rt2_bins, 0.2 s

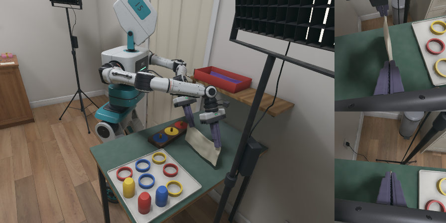R 690 -341 159, 36 -30 -88, -64 -77 0, 2. L 541 -219 161, 47 -39 -79, -64 -77 0, 2. Base. Camera 623 -1126 723, -22 85 -48, 96 29 8

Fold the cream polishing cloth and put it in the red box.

0 128 128 128 128 128 128 252 128 128 128 128 128 128 255 128 128 128
